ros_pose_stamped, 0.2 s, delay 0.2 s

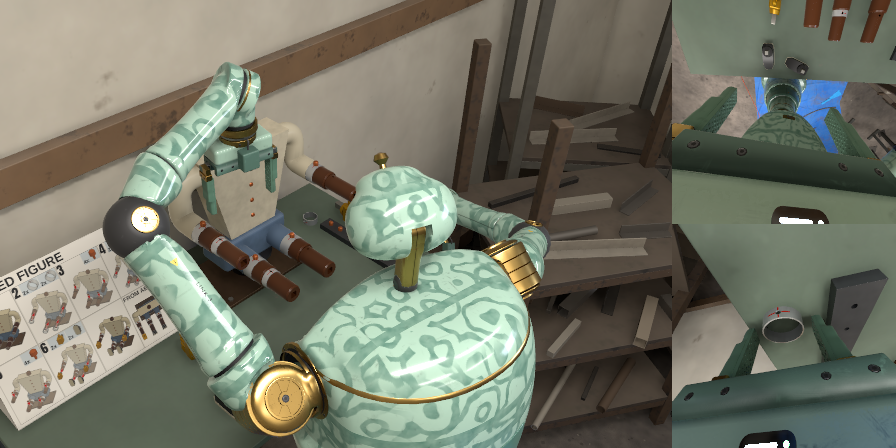R 542 -493 20, 37 7 -93, -20 98 -1, 66. L 403 83 512, 0 0 -100, 0 -100 0, 110. Base. Camera -539 577 1268, 63 -47 -61, -59 -81 2
right_pose: {position: {x: 0.5423, y: -0.4926, z: 0.0198}, orientation: {x: -0.098, y: 0.976, z: 0.015, w: 0.192}}
right_gripper: {position: 0.0661}
left_pose: {position: {x: 0.4035, y: 0.0831, z: 0.5123}, orientation: {x: -1.000, y: 0.000, z: 0.000, w: 0.000}}
left_gripper: {position: 0.1100}
base: {forward: 0.0000, left: 0.0000, turn_left: 0.000}

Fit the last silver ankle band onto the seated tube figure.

right_pose: {position: {x: 0.5414, y: -0.4933, z: 0.0205}, orientation: {x: -0.097, y: 0.976, z: 0.014, w: 0.193}}
right_gripper: {position: 0.0431}
left_pose: {position: {x: 0.4032, y: 0.0833, z: 0.5124}, orientation: {x: -1.000, y: 0.000, z: 0.000, w: 0.000}}
base: {forward: 0.0000, left: -0.0001, turn_left: 0.000}
